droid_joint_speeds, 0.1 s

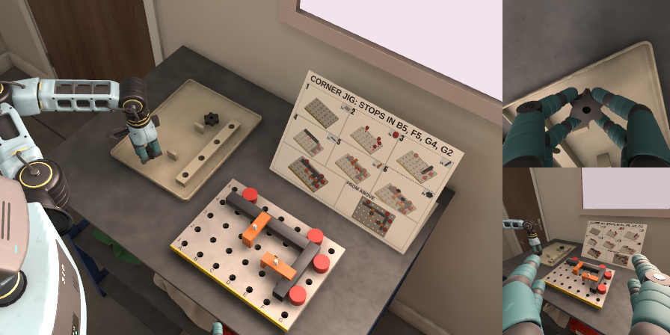R joints 21 36 7 125 -77 72 -117, 438 -128 321, 31 94 -15, 95 -32 -2, 112, tips 19 -66 131, 19 66 131, -19 66 131, -19 -66 131. L joints 86 123 -95 124 -93 82 112, 249 504 60, 0 0 -100, -34 94 0, 16, tips 20 14 128, 19 -18 130, -19 -13 129, -19 19 130. Torso joints 682. Base. Camera 383 -401 1192, 10 58 -81, 99 -16 0

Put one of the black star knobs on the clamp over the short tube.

[-0.02, 0.00, 0.01, 0.01, 0.00, 0.00, -0.01, 0.00, 0.000, 0.000, 0.000, 0.000, 0.000, 0.000, 0.000, 0.000, 0.000, 0.000, 0.000, 0.000, 0.15, -0.77, 0.09, 0.21, 0.02, 0.25, 0.80, 0.99, 0.000, 0.000, 0.000, 0.000, 0.000, 0.000, 0.000, 0.000, 0.000, 0.000, 0.000, 0.000, 0.005, 0.000, 0.000, 0.00]
